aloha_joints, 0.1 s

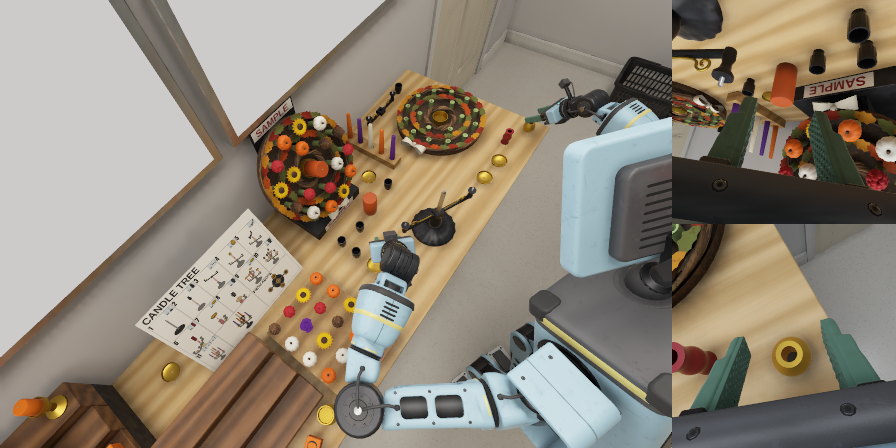R joints 85 58 -59 63 -101 44 -6, 682 -537 77, 67 6 -74, 7 -100 -1, 60. L joints 107 67 -77 124 -112 62 35, 532 253 204, 58 -27 -77, 43 90 0, 45. Torso joints 416. Base. Camera 204 515 1113, 44 -16 -88, -52 -84 -11
[1.859, 1.169, -1.336, 2.159, -1.957, 1.089, 0.618, 0.41, 1.477, 1.019, -1.032, 1.092, -1.766, 0.770, -0.098, 0.55, 0.416, 0.000, 0.000, 0.000]

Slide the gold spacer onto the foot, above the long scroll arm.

[1.861, 1.166, -1.336, 2.159, -1.959, 1.096, 0.622, 0.41, 1.478, 1.019, -1.032, 1.091, -1.766, 0.772, -0.099, 0.55, 0.416, 0.000, 0.000, 0.000]
